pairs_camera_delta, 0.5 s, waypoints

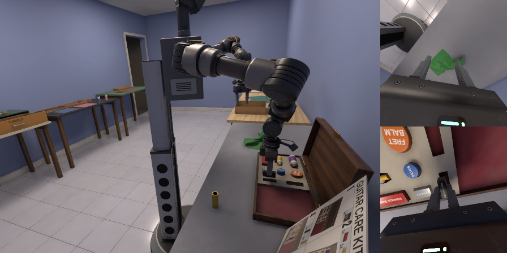R 351 197 863, 6 95 32, -35 32 -88, 17. L 359 -166 1348, 7 95 32, 98 -13 18, 59. Base. Camera 546, -6 -95 -32

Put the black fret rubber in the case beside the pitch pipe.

R: position x=+2 y=+10 z=-5 rotation rx=-0.2 ry=-0.2 rz=-0.1 grip=-17 | L: position x=+0 y=+0 z=+1 | base forward=+0 left=+0 turn_left=+0.0
